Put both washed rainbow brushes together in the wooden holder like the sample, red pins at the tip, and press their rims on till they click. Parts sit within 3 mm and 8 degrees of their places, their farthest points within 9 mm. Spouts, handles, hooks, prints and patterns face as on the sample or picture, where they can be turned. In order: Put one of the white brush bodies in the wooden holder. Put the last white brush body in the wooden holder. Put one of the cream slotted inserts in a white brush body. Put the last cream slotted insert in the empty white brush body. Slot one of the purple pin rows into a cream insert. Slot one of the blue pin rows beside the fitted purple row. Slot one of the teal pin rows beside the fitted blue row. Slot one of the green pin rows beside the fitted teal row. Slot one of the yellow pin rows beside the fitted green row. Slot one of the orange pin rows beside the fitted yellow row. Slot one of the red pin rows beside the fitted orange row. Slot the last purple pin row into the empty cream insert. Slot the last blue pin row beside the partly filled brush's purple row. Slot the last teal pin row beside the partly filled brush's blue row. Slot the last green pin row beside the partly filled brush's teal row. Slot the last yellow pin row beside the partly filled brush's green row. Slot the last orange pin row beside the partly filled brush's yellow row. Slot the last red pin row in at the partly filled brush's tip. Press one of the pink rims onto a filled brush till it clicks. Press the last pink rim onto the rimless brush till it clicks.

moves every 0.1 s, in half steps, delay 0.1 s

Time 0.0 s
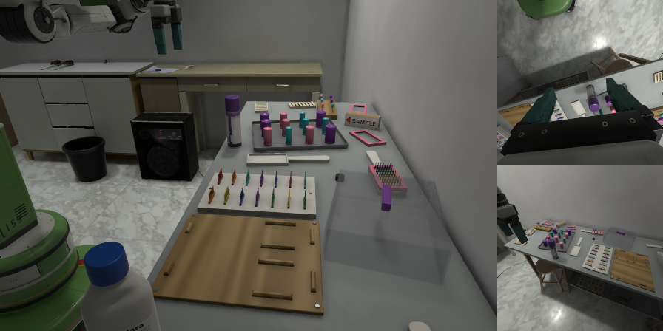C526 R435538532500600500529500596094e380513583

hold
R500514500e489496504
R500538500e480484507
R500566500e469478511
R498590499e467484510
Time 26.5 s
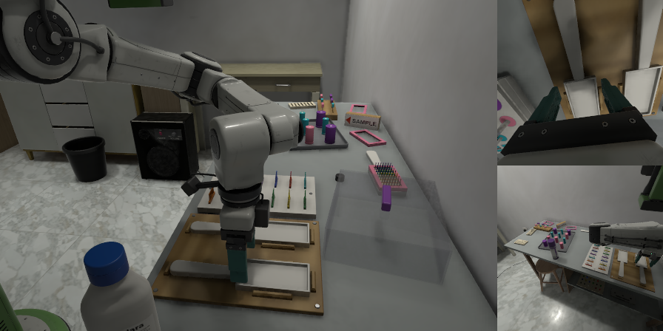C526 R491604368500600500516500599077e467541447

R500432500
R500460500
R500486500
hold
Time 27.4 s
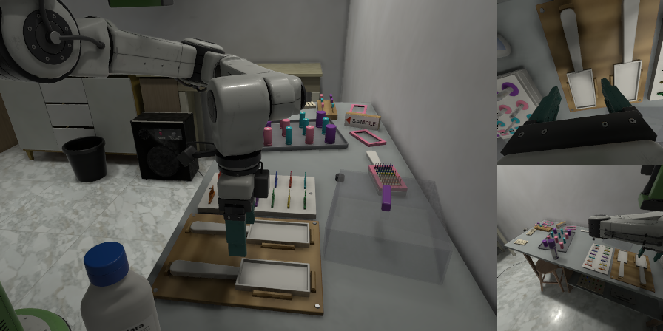C526 R491593369500600500516500599077e469533448

B500518500
B500523500
B501528500
B501533500
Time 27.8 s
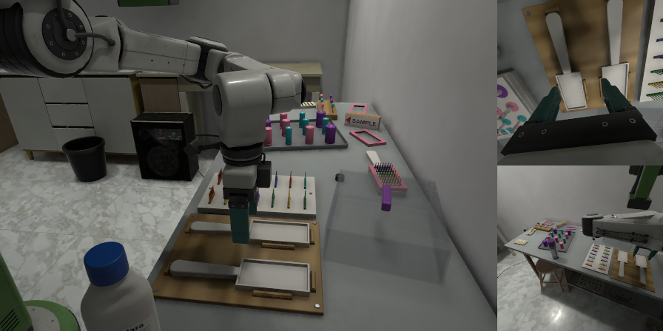C526 R493593378500600500516500599077e471533456

B500537500
B500541500
B501545500
B501549500
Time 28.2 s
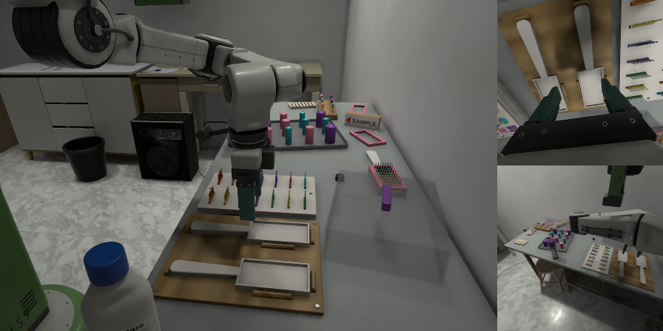C526 R496593397500600500516500599077e474533477

B500551500
B500553500
B501556501
B501557501
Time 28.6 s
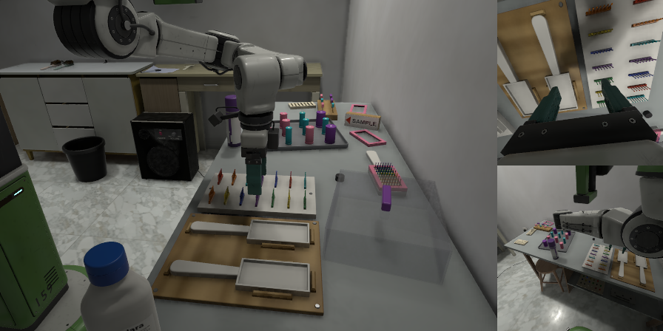C526 R500593421500600500516500599077e478533501

B501558500
B501559500
B500559500
B500558500
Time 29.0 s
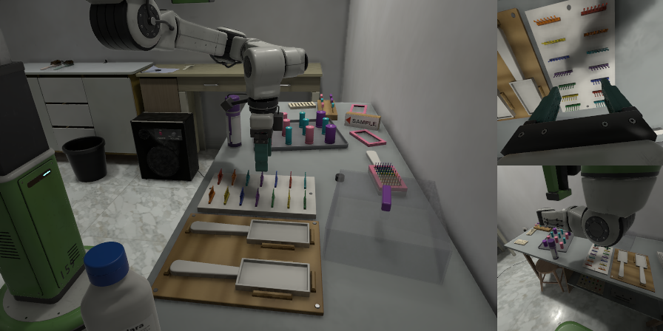C526 R504593444500600500516500599077e481533520

B501557500
B501556500
B501554500
B500551500
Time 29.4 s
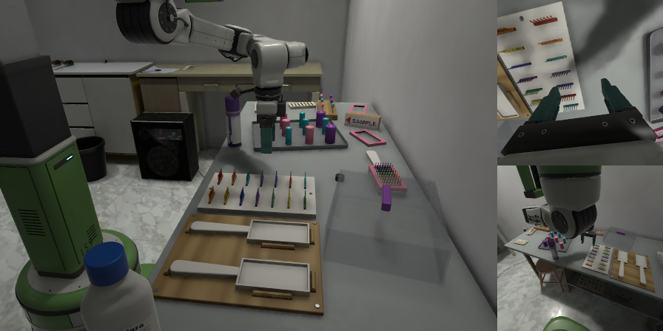C526 R508593468500600500516500599077e486533545

B500548500
B501545500
B501542501
B500538501
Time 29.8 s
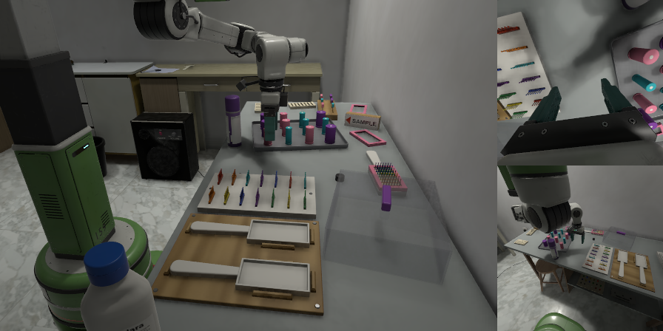C526 R512593489500600500516500599077e489533566

B500533500
B500528500
B501524500
B501519500
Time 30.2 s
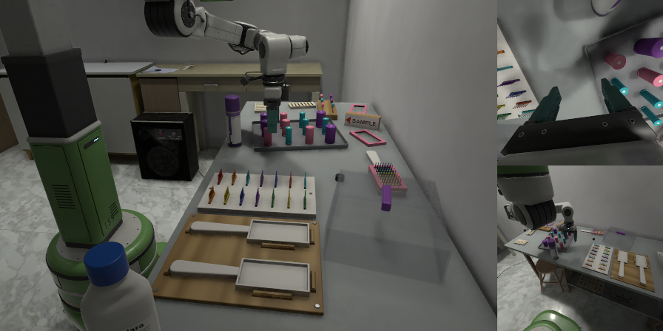C526 R514593503500600500516500599077e491533581

B500513500
B500508500
hold
hold
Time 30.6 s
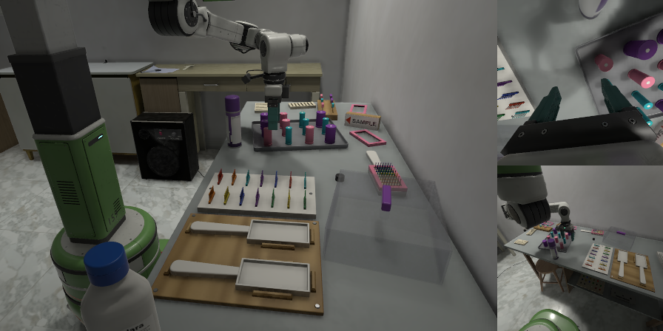C526 R515593508500600500516500599077e493533588

hold
hold
R500498504500502500497
R498494522500508500500
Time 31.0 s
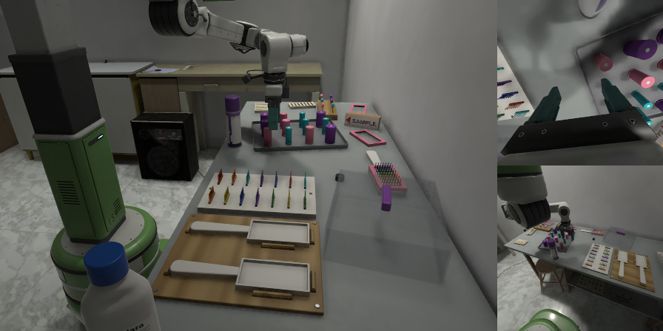C526 R515593508500600500516500599077e493533588

R498490546500516500500
R495490572500524500500
R494492592500532500500
R493496603500536500500
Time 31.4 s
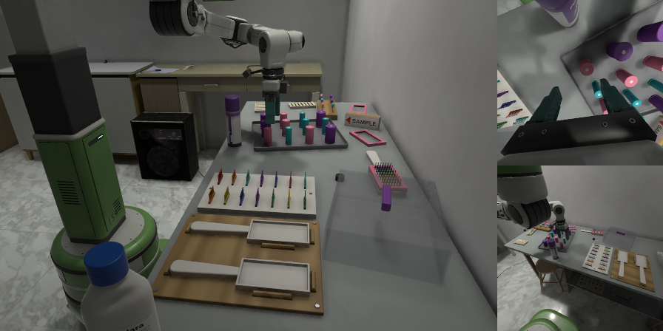C526 R514591523500600500533500595074e478527597

R495500606500538500500e392456538
R493504607500538500500e397458528
R493504607500538500500e403464519
R493506607502538499500e412470511
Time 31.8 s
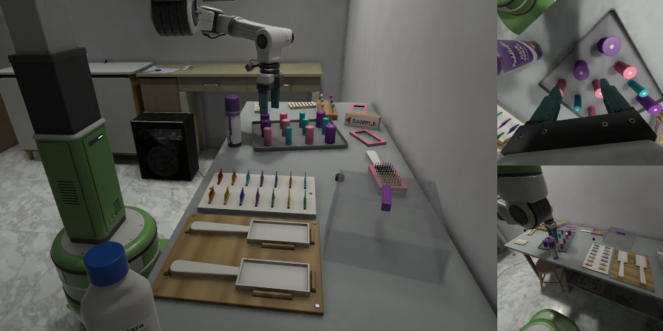C526 R513592546500600499557501582074e455518603

R495506606502538499500e422470508
R493506607500538500500
R493504607500538500500
R493506607502538499500
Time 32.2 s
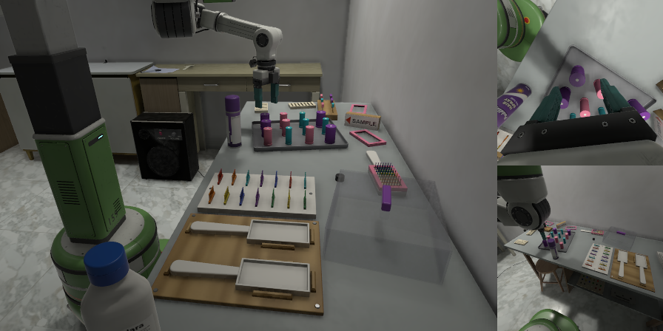C526 R511593569500600499578501563074e439513604

R495508606502538499500
R495512606500538500500e469494497
R494516605500538500500e473498497
R494522605502538499500e480510497
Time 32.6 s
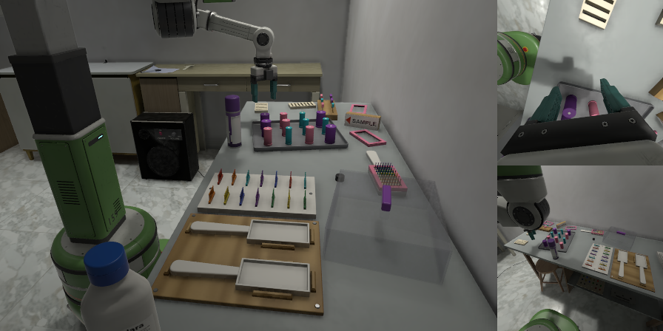C526 R510595589499600500591501542074e433513603

R493526603502538499500e489514498
R493528603500536500500e497518499
R493526603500536500500e506520500
R494526598502536499500e511520500
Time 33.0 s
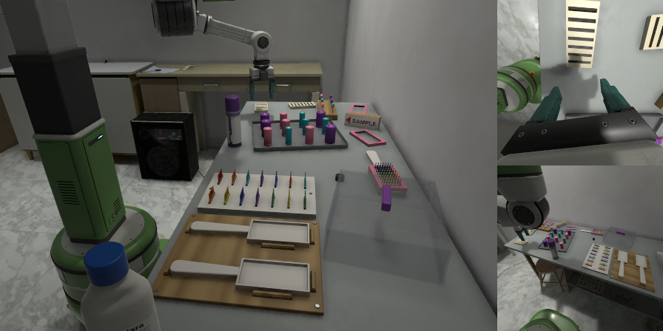C526 R509600611499600499599501517074e431515603

R495528589502534499500e513522500
R496530563502524499500
R499528537502514499500
R501518515
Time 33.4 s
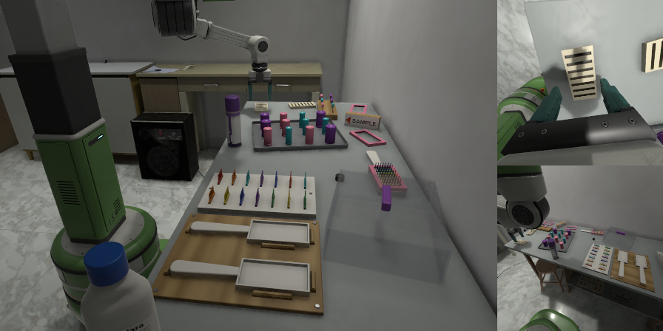C526 R508607628500600500600500495074e434522603

hold
R499500498500500500500
hold
R500502500
R504512500
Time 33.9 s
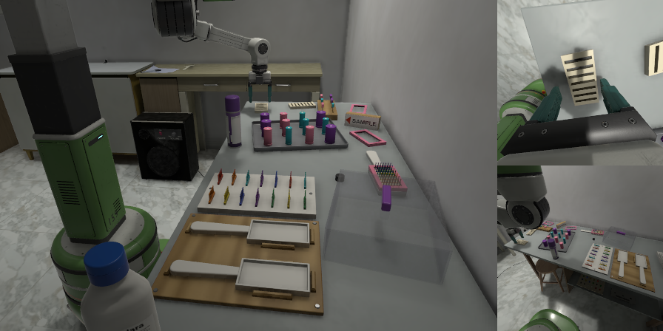C526 R508608629500600500600500495074e434522603

R507522502
R507528502
R504530500500500500481
R502522499
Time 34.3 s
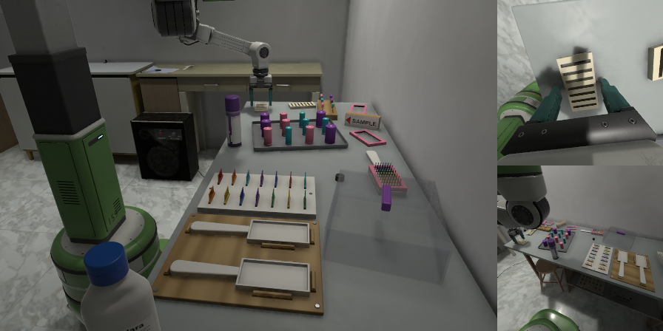C526 R509613629500600500600500495074e436525602

R500512500
hold
hold
hold
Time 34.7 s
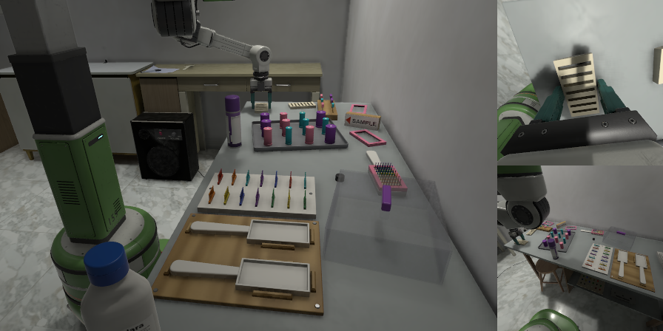C526 R509616629500600500600500495060e437527602

hold
hold
R499500498500500500495
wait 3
R500480494
R499458481e489470504
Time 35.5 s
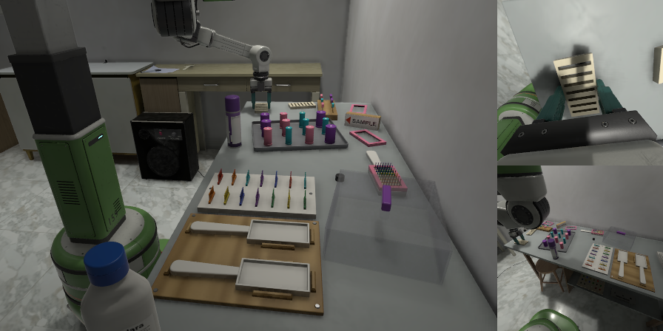C526 R509616629500600500600500495059e437527602

R499444456e478456504
R499444428e475454503
R499444411
R499444406
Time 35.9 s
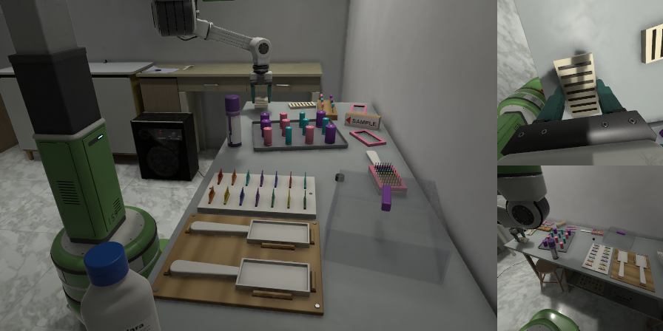C526 R509606620500600500600500495059e433519603

R499448404
R497456401e494468500
R498468396e501472502
R499480394e514484503
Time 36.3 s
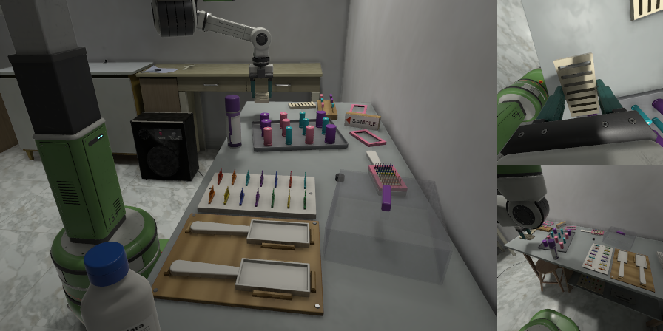C526 R508595600500600500600500495059e430512603

R498490392e520494503
R498496392e529500504
R498500392e538506505
R500500391e549510505
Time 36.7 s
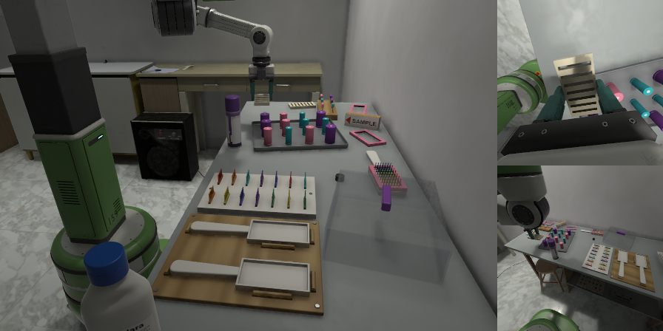C526 R508592577500600500600500495059e434510603

R498500392e555514505
R498500392e569516502
R498500392
R498498392
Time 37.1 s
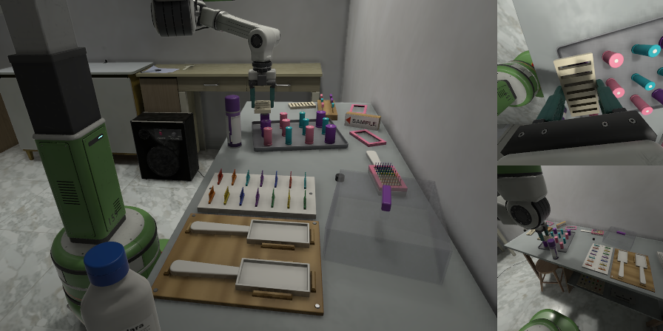C526 R508592553500600500600500495059e446512604

R498498392
R498500392e606548476
R498500392e609558466
R496498393e616550455
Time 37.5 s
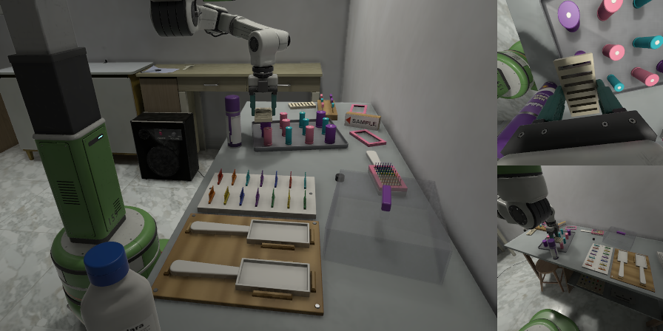C526 R507592530500600500600500495059e467520601

R496498393
R498500392500498500500
R498500392498494501500
R498500392498488501500
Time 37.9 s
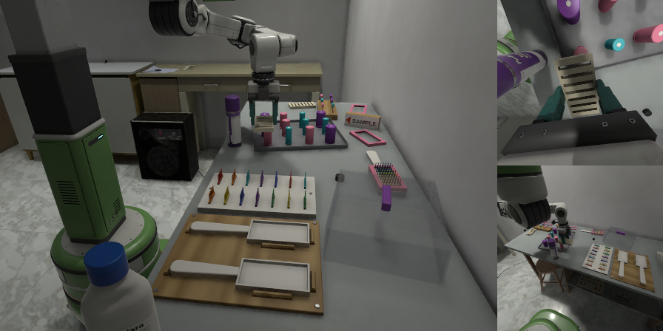C526 R507592507500600500600500495059e493530588

R498502392500478500500
R498504392500470500500
R498506392500466500500
R496508393500466500500e563532383
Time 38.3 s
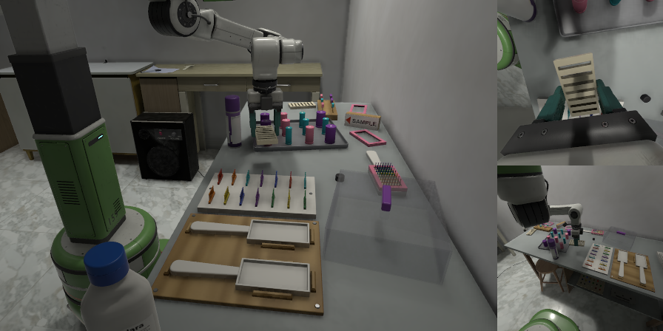C526 R507593484500600500600500510059e514540566

R496510393499466498500e557516383
R499510394499464498500e544516383
R499510394498464501500e532516386
R496510393498466501500e533494388
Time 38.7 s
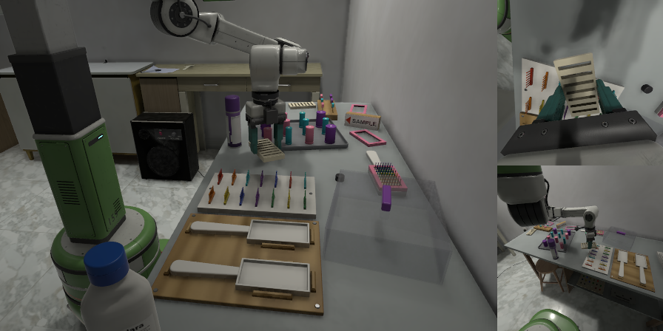C526 R506595461500600500594500535059e527545540

R496510393499466498500e527490388
R499508394499466498500e513500391
R499510394498466501500e500512396
R499510394498466501500e492512398
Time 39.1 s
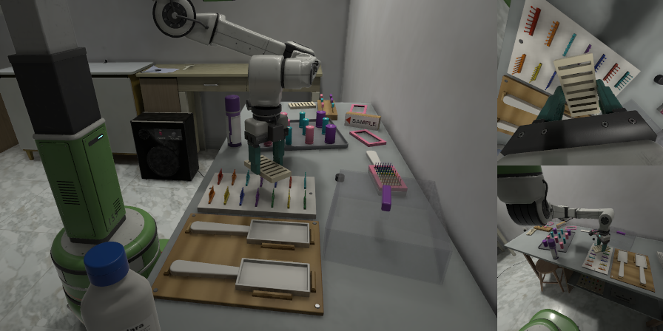C526 R506597438500600501582500558059e532545515

R498510392497466499500e488508398
R498508392497466499500e482506400
R499510394498466501500e478500401
R501510393500466500500
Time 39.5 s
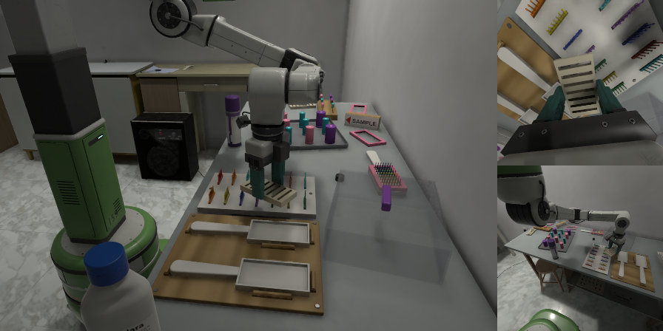C526 R505600414500600500564500576059e529547493

R503510392499466498500
R501508393497466499500
R501508393497466499500
R501508393497466499500e454476404
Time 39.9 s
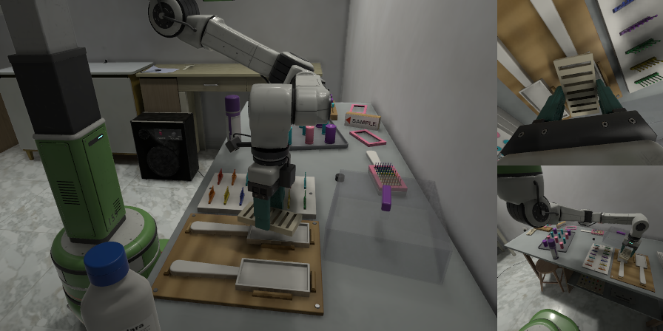C526 R504602391499600501543500590059e522546472

R503510399497468499500e447480409
R503512411497470499500
R502520442499480498500
R503520469499490498500
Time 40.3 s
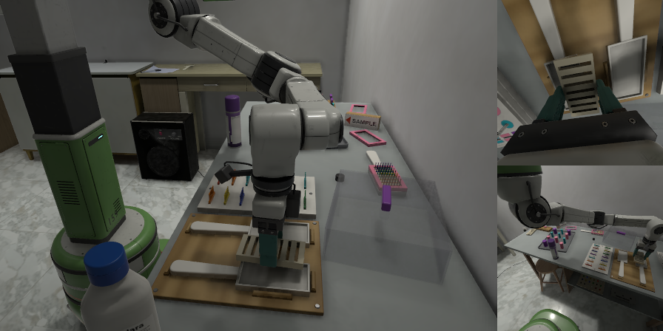C526 R504605370499600500520500598059e510543453

R507514489
hold
hold
hold
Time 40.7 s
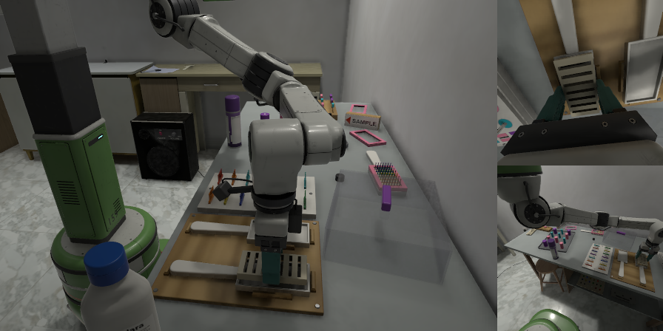C526 R504608366500600500516500599059e507543449

R500498500
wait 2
R500496500
hold
R500498500
hold
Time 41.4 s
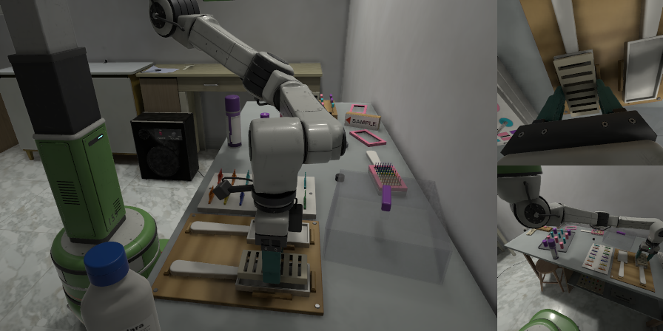C526 R504608366500600500516500599059e507542449

hold
R501506497490500497500
R501512497483500495500
R500510500
R496504500496500500500
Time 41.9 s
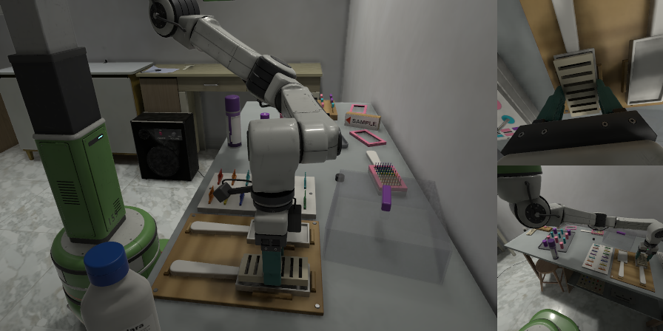C526 R505610366502600493516507598059e509545453

R497502499499500503500
R499502503500500506500
R500502504
R500500504503500503500
